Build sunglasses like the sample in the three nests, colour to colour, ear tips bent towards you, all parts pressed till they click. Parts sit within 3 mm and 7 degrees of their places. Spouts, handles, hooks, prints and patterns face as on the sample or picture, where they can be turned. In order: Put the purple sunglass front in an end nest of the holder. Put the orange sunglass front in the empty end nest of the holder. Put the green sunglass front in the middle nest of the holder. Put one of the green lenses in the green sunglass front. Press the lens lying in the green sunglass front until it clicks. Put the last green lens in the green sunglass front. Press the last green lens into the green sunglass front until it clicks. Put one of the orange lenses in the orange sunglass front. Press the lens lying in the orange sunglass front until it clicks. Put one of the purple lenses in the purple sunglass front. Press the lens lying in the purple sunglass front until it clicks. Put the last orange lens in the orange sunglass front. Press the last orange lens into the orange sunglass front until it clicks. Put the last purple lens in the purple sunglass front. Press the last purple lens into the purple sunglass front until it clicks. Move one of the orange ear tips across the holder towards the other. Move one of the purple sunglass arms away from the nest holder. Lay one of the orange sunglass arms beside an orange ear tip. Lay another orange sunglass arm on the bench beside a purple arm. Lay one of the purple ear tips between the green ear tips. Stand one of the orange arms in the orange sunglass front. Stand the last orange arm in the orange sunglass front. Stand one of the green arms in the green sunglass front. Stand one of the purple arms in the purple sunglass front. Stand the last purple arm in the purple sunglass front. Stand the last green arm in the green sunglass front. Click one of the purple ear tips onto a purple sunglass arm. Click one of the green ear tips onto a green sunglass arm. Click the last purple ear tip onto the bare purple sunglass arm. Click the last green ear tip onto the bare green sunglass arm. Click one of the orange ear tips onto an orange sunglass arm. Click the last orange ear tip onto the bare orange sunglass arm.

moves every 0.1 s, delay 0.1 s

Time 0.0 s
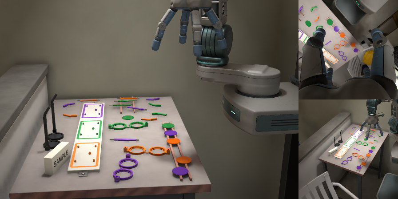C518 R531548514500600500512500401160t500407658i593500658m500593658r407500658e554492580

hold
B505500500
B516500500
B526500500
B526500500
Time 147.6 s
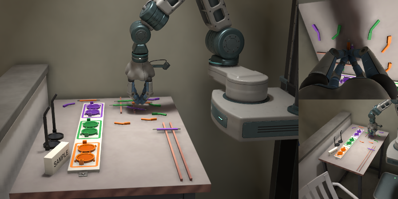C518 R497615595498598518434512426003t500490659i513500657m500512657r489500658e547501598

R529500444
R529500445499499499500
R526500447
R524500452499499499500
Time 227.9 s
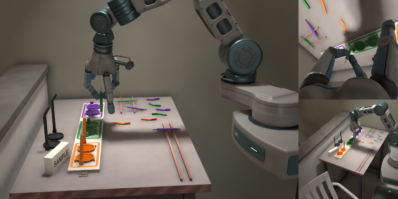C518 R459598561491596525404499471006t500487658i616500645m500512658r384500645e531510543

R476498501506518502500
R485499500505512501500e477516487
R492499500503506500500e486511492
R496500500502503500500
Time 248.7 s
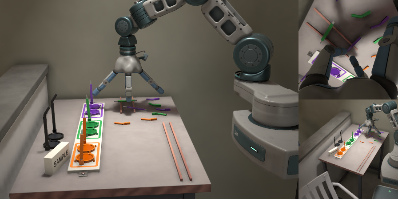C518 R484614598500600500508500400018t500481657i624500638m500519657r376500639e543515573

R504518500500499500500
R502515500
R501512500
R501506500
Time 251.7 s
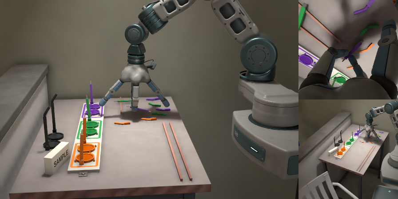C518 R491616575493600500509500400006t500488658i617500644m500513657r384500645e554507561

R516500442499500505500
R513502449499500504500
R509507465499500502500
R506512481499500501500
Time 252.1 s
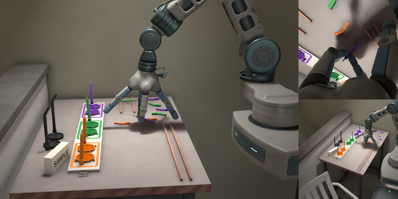C518 R497616552486599499509501400006t500488658i617500644m500513657r384500645e559503553

R505514493
R504512498
R505508500
R506502501
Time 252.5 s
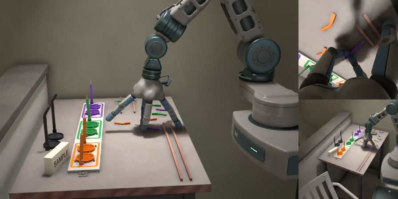C518 R499621549486599499509500400006t500488658i617500644m500513657r384500645e557504553

R505495501500500498500
R503490501500500496500
R503488500501500494500
R505487500501500494500
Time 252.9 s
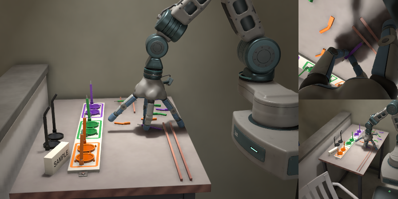C518 R501619550489599499509500400006t500489658i617500644m500514657r384500645e559503553

R506488501501500494500
R506489501500500494500
R507490501500500494500
R508491500500500494500
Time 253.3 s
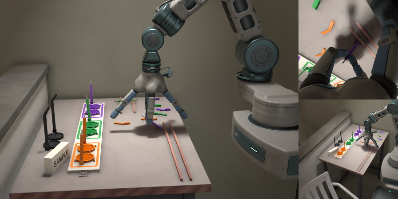C518 R503614550498600500509500400006t500489658i617500644m500514657r384500645e560502553

R509492501501500494500
R509492501501500495500
R510493501501500495500
R511495501500500494500
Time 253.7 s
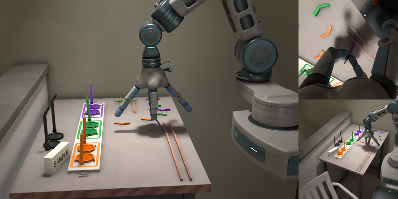C518 R507610550505600501509500400006t500489658i617500644m500514657r384500645e561501552

R511496501500500494500
R510496501500500494500
R506493500
R500490500
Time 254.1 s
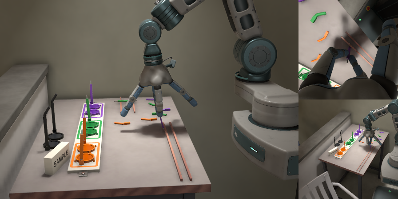C518 R512609551513599501509500400006t500489658i617500644m500514657r384500645e561501553

R497487500
R497486500
R497490499
R499495499
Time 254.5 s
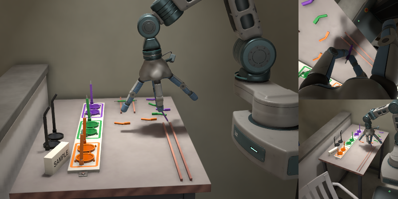C518 R511603551514599501509500400006t500489658i617500644m500514657r384500645e563500553

hold
R500500500
hold
hold
R494499503500504501500
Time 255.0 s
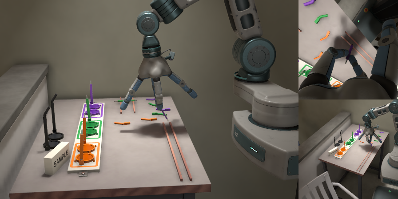C518 R511603550514599501509500400006t500489658i617500644m500514657r384500645e563500553

R488497506500509503500
R479495510501516506500
R471493513501522508500
R465493515502526509500
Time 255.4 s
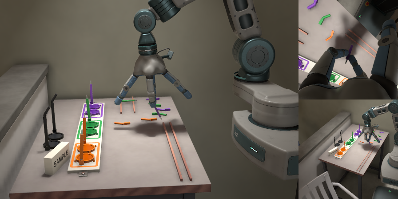C518 R503601554507600500487500401006t500489658i617500644m500514657r384500645e561500554

R463493517502528509500
R462492517503529509500e488506503
R462491516505529509500
R462492516506529509500
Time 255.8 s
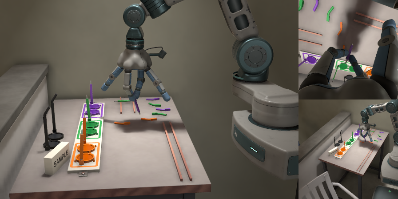C518 R487597561495600504448501414006t500489658i617500644m500514657r384500645e555502555

R461492515507529508500
R461493515507529507500
R461492515508529506500
R460492515509529506500
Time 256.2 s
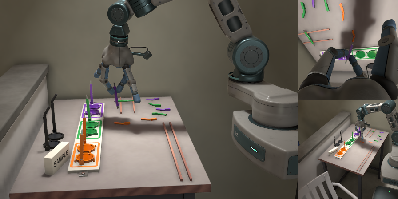C518 R470594568489598517418501443006t500489658i617500644m500514657r384500645e544505551

R459492515510529505500
R462493514510527503500
R465494513509524502500
R474496509507518502500
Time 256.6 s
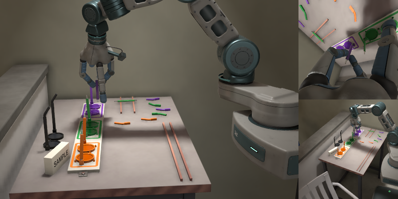C518 R454591575494595532402501479006t500489658i617500644m500514657r384500645e525513544

R484497505505512501500
R492498503504506500500
R496499501502503500500
hold
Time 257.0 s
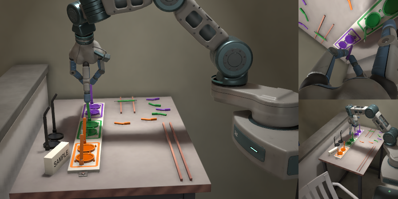C518 R450590576498593537400501491006t500489658i617500644m500514657r384500645e516517540

hold
R500500500501500500500
hold
hold
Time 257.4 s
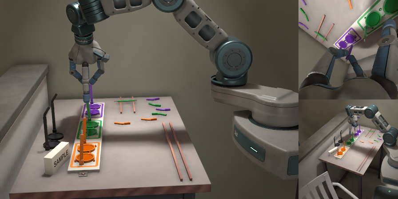C518 R450590577498593537400501492006t500489658i617500644m500514657r384500645e516517540

R500500500
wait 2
R500510499
R500520499
R501525500501499500500e500509505
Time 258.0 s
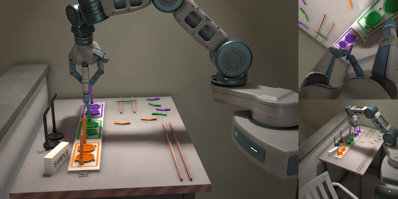C518 R450593576498593538400501492006t500489658i617500644m500514657r384500645e516518540

R501523500e500510505
R501517500
R500511500500500500500
R500507500
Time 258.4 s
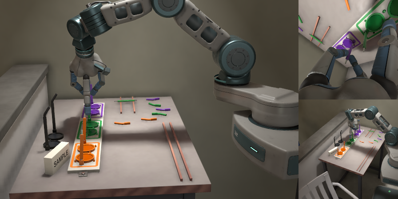C518 R450601577498592539400501491006t500489658i617500644m500514657r384500645e516521542

R500506500
R500506500
R500505500
R500503500
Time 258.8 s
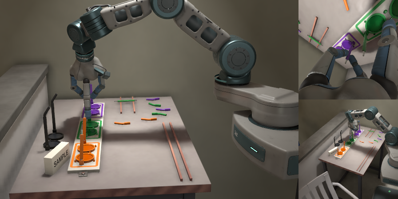C518 R450604577498592539400501491006t500489658i617500644m500514657r384500645e515522542

hold
hold
hold
Rt500501499m500499499
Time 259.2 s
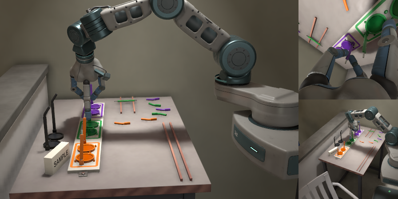C518 R450604577498592539400501491006t500488657i617500644m500514657r384500645e515522542

R500500500t500499500m500499500
Rt500498500m500502500
Rt500496500m500504500
Rt500493500i502500498m500506500r498500498
Rt500495500i505500496m500504500r495500496
Ri506500495m500502500r494500495
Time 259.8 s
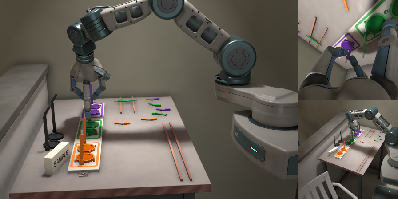C518 R450605577498592539400501491016t500483658i617500644m500518657r384500645e515522542

Ri505500496r494500495
Ri503500497
Rr497500497
R500497497
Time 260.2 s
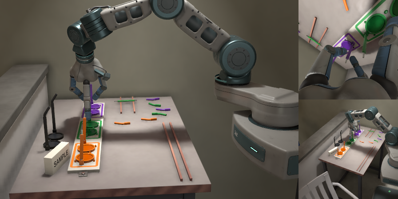C518 R450605577498592539400501491018t500482658i623500639m500519657r377500639e515522542

R501491492
R501487489
R501487489
R501491492
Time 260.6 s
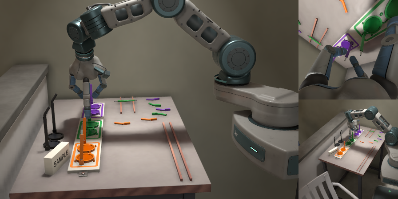C518 R450601573498592539400501491018t500481658i624500638m500519657r376500638e516520540

R501494495
R500497497
hold
hold
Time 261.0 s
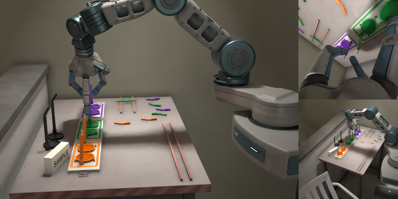C518 R450599571498592539400501491018t500482658i624500638m500519657r376500638e516519539

hold
hold
hold
R504494506499494500500
R507489513497488499500
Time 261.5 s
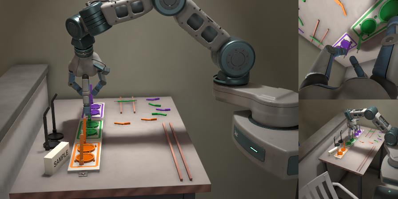C518 R450598572497592538401501488018t500482658i624500638m500519657r376500638e518518540

R512485523495481499500
R514486529494476498500
R517488535494473497500
R518491538494472496500
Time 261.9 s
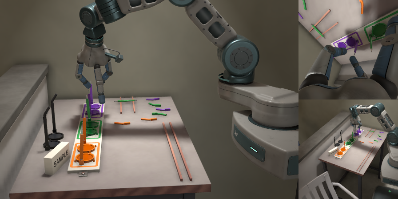C518 R456592583489595529410502457018t500481658i624500638m500519657r376500638e530512551

R518494539494471496500
R518496539494471496500
R518499540495472495500
R517501539495472494500e509510531
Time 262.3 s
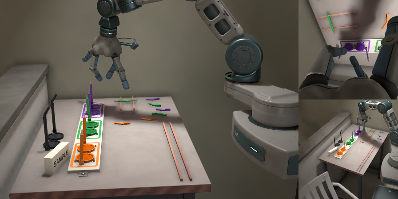C518 R464591599486598516435503424018t500481658i624500638m500519657r376500638e538511564

R516505537496472494500
R515510534497472494500
R512519528498471493500
R509526523499471493500
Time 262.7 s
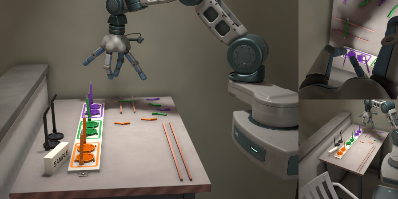C518 R470595613491599507471504404018t500481658i624500638m500519657r376500638e538517575

R507532518499473494500
R506533514500475494500
R504527510501480495500
R503519507501486497500
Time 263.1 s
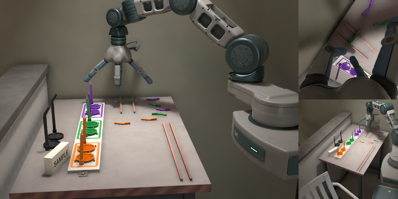C518 R473608619498600504507504400018t500481658i624500638m500519657r376500638e533524580

R502510504501492499500
R501505502501496499500
R500502500
hold
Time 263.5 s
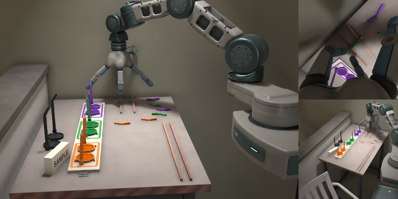C518 R473611620500600504515504401018t500481658i624500638m500519657r376500638e532526580

hold
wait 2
R505509501
R510517501
R511520501500499500500
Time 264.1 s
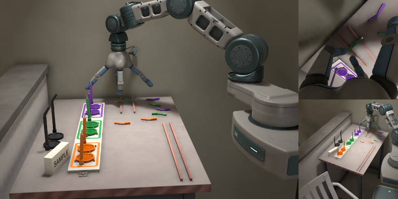C518 R474613620500600505515505401018t500481658i624500638m500519657r376500638e533526581

R508518501
R505515500e504507504
R502512500e502507503
R501506500
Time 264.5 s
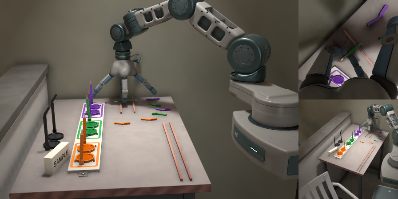C518 R477620621500600505516505401018t500481658i624500638m500519657r376500638e534528582

hold
R500500500
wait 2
Rt500505500m500496501
hold
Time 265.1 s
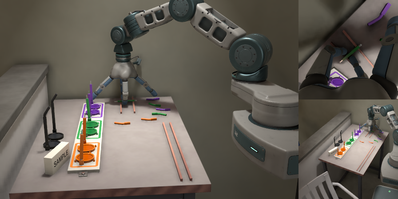C518 R477622621499600505516505401018t500482658i624500638m500519657r376500638e534528582

Rt500505500m500496500
Rt500506500m500494500
Rt500505500m500494500
Rt500506500
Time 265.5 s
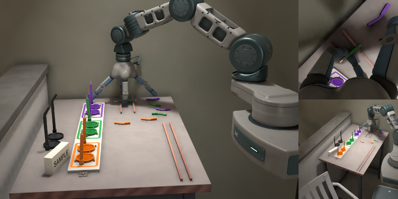C518 R478621621499600505516505401006t500488658i624500638m500514658r376500638e534528582

Rt500502498i499500501m500497498r502500502
Ri497500503m500497497r504500504
Rr505500504
Ri496500504r505500505
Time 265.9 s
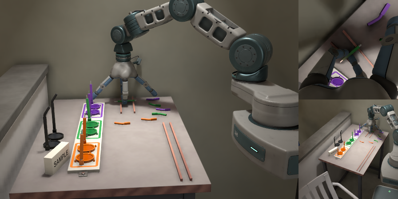C518 R478621621499600504516505401006t500489658i622500640m500513658r378500640e534528582

Ri495500504
Rr503500503
Ri498500501r501500500
R500499500i498500501r498500499
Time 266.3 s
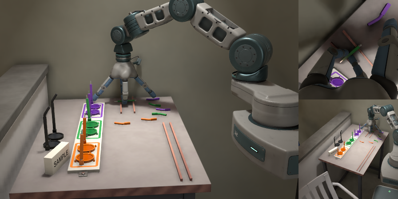C518 R478622621499600505516505401006t500488657i617500644m500513657r383500644e534528582

R500491500
R502483498
R508485488499500501500
R515492476499501502500
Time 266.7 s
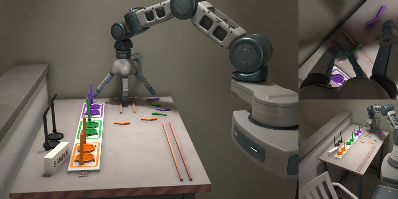C518 R479617619499600504516504401006t500488657i616500645m500513657r381500643e537525581

R519497460499502502500
R519498446498502503500
R519499438498501503500
R519499437498501503500
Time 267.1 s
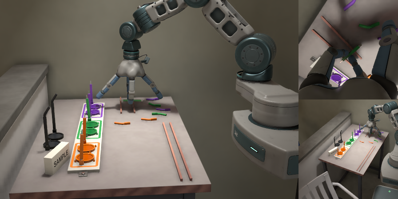C518 R486616599494600503513504401006t500488657i616500645m500513657r381500643e547514572

R519500436498501503500e524482474
R519500437498502503500
R519499437497502503500
R518499438497501503500
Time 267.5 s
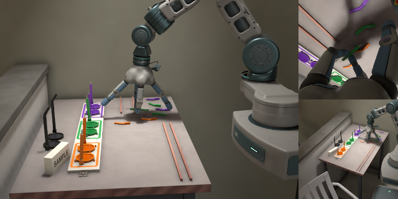C518 R494616572489599501511502401006t500488657i616500645m500513657r381500643e556506561

R516500442498501502500
R515501449498501502500
R511506464
R507512481499501501500
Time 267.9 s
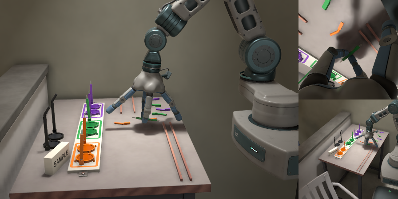C518 R500617551486599499509500400006t500488657i616500645m500513657r381500643e561502554

R504514493
R504513498
R505508500
R506502501500499499500
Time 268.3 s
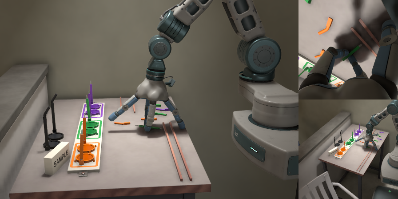C518 R502622550485599499508500400006t500488657i615500645m500513657r381500643e559503553

R505496501500499497500
R503492501500500496500
R502490500500500495500
R503490500501500494500
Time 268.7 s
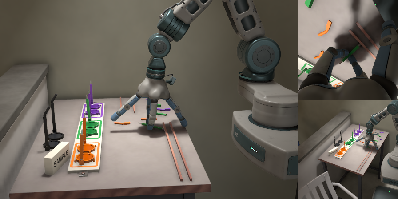C518 R504619550491600499509500400006t500488657i615500645m500513657r381500643e560502553

R504490500501500494500
R505491501501500494500
R506492501500500494500
R506493500500500494500
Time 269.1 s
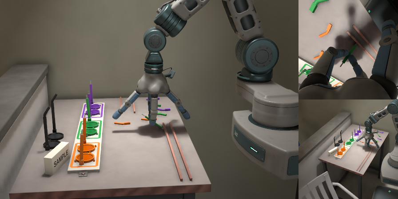C518 R506615550499600500509500400006t500488657i615500645m500513657r381500643e560502553

R507494500501500494500
R507494501501500495500
R507495501501500495500
R508495501500500494500
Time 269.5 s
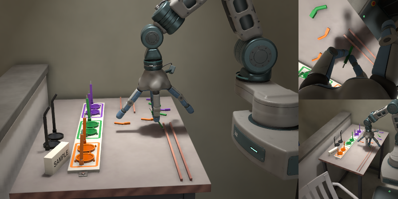C518 R509613550507600501509500400006t500488657i615500645m500513657r381500643e560501552

R509497500500500494500
R509497501500500494500
R505494501
R500490500
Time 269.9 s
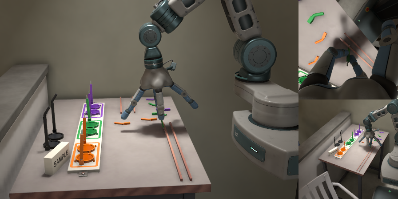C518 R512611551514599501509500400006t500488657i615500645m500513657r381500643e559501552

R497486499
R496485499
R497490500
R499496500
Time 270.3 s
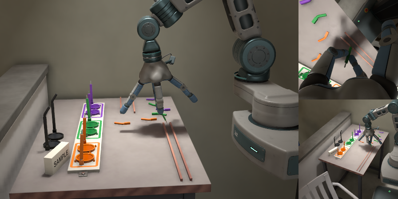C518 R511605550514599501509500400006t500488657i615500645m500513657r381500643e561500552

hold
hold
hold
R495499498500504501500
R488497496500510503500
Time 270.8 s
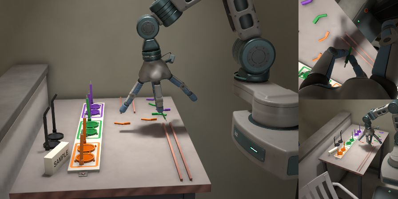C518 R511605550514599501508500400006t500488657i615500645m500513657r381500643e561500552

R479495494501516505500
R473493492501521506500e494503499
R468492489501525508500e493504498
R466491488502528509500
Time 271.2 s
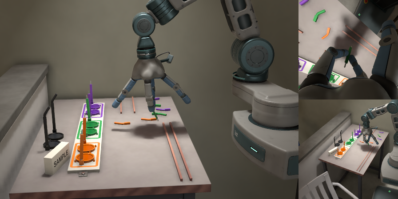C518 R501603547507600499483501401006t500488657i615500645m500513657r381500643e558501552

R465491487503529509500
R464492486504529508500
R464492487504529508500
R464491487505529508500
